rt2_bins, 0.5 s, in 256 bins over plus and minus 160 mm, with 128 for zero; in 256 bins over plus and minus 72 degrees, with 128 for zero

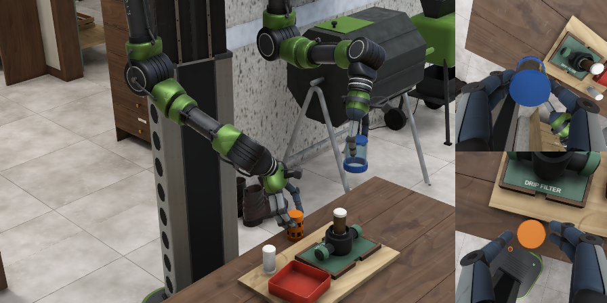R 428 43 865, 36 27 -89, 60 -80 0, 57, tips 0 -38 145, 12 37 147, -12 36 147. L 440 222 1032, 0 0 -100, 66 -75 0, 48, tips 0 32 145, 12 -33 146, -12 -32 146. Base. Camera 1780 -792 1844, -81 39 -44, 45 89 -4

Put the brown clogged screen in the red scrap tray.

0 130 129 163 128 128 128 138 128 128 128 128 128 128 128 128 128 128 128 128 128 128 128 188 128 128 128 128 128 128 128 128 128 128 128 128
